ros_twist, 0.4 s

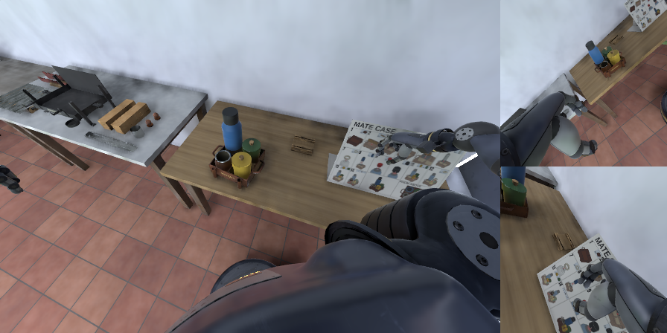R 271 -647 231, 0 0 -100, 99 -14 0, 28, tips 15 25 124, 24 68 126, 6 68 125, -10 40 66, -21 39 60. L 456 389 400, 0 -1 -100, -64 77 -1, 56, tips 15 -11 125, 24 -82 125, 6 -82 125, -10 -40 66, -21 -40 59. Base. Head -24 54. Camera 117 -29 712, 54 -24 -81, -41 -91 0

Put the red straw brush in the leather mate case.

right_twist: {linear: {x: -0.002, y: -0.002, z: 0.001}, angular: {x: 0.00, y: 0.00, z: -0.02}}
right_gripper: {position: 0.028}
right_thumb: {thumb_x: 0.000, thumb_y: 0.000, thumb_z: 0.000}
right_index: {index_x: 0.000, index_y: 0.000, index_z: 0.000}
right_middle: {middle_x: 0.000, middle_y: 0.000, middle_z: 0.000}
right_ring: {ring_x: 0.000, ring_y: 0.000, ring_z: 0.000}
right_little: {little_x: 0.000, little_y: 0.000, little_z: 0.000}
left_twist: {linear: {x: 0.002, y: -0.003, z: 0.000}, angular: {x: 0.00, y: 0.00, z: 0.00}}
left_gripper: {position: 0.056}
left_thumb: {thumb_x: 0.000, thumb_y: 0.000, thumb_z: 0.000}
left_index: {index_x: 0.000, index_y: 0.000, index_z: 0.000}
left_middle: {middle_x: 0.000, middle_y: 0.000, middle_z: 0.000}
left_ring: {ring_x: 0.000, ring_y: 0.000, ring_z: 0.000}
left_little: {little_x: 0.000, little_y: 0.000, little_z: 0.000}
cmd_vel: {linear: {x: 0.000, y: 0.000}, angular: {z: -0.552}}
head: {pan: 0.00, tilt: 0.00}
